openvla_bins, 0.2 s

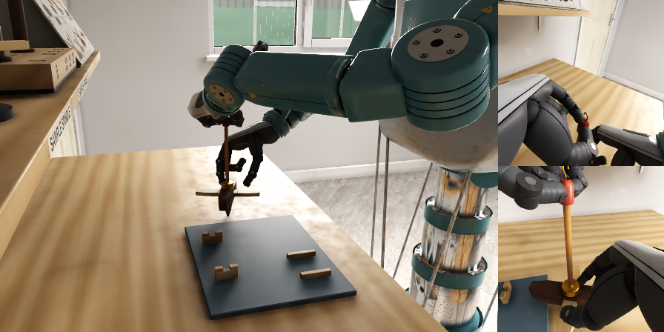R -27 27 877, -17 92 -34, -96 -7 27, 21, tips 15 23 124, 15 75 126, 6 43 74. L -44 -79 837, 35 39 85, 90 12 -42, 3, tips 19 -33 107, 19 -57 108, 6 -45 63. Base. Camera 388, 1 -95 -33

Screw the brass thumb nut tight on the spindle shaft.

119 126 133 128 128 128 50 128 128 128 128 127 128 128 128 128 128 128 128 128 128 128 0 128 128 128 128 128 128 128 128 128 128 128 128
